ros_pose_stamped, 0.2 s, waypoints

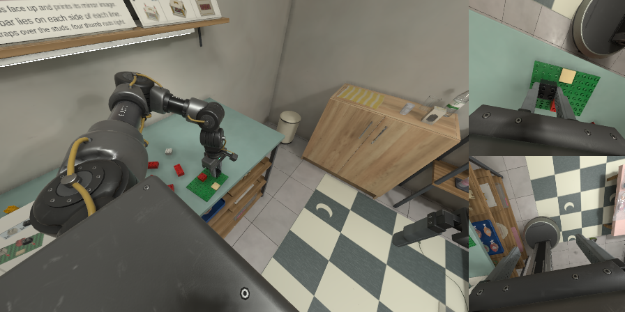R 352 -156 352, 0 0 -100, 0 -100 0, 110. L 394 408 59, 0 0 -100, -99 -11 0, 30. Base. Head 40 47. Camera 113 74 637, 52 43 -74, 64 -77 1
right_pose: {position: {x: 0.3517, y: -0.1562, z: 0.3521}, orientation: {x: 1.000, y: 0.000, z: 0.001, w: 0.000}}
right_gripper: {position: 0.1100}
left_pose: {position: {x: 0.3941, y: 0.4078, z: 0.0588}, orientation: {x: -0.746, y: 0.666, z: 0.000, w: 0.001}}
left_gripper: {position: 0.0305}
base: {forward: 0.0000, left: 0.0000, turn_left: 0.000}
head: {pan: 0.698, tilt: 0.820}

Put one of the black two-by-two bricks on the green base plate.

right_pose: {position: {x: 0.3503, y: -0.1549, z: 0.3529}, orientation: {x: 1.000, y: 0.000, z: 0.001, w: 0.001}}
left_pose: {position: {x: 0.4014, y: 0.4001, z: 0.0431}, orientation: {x: -0.744, y: 0.668, z: -0.002, w: -0.001}}
left_gripper: {position: 0.0004}
